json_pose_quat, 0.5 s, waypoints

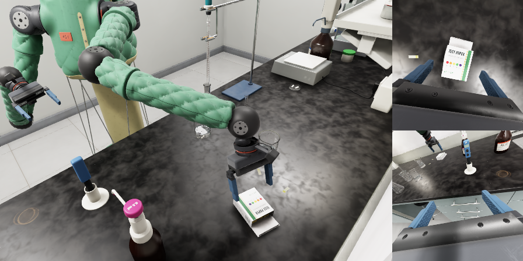R 575 0 1034, 49 75 -44, 82 -57 -7, 110. L 896 770 943, 31 16 -94, 47 -88 0, 110. Camera 1360 644 1530, -78 -5 -62, -3 100 -5
{"right": {"position": [0.575, 0.000, 1.034], "rotation": [0.269, -0.761, -0.374, -0.456], "gripper": 0.110}, "left": {"position": [0.896, 0.770, 0.943], "rotation": [0.042, -0.955, -0.240, -0.171], "gripper": 0.110}}

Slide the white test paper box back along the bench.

{"right": {"position": [0.576, 0.000, 1.033]}, "left": {"position": [0.886, 0.766, 0.988], "rotation": [0.042, -0.955, -0.240, -0.169]}}
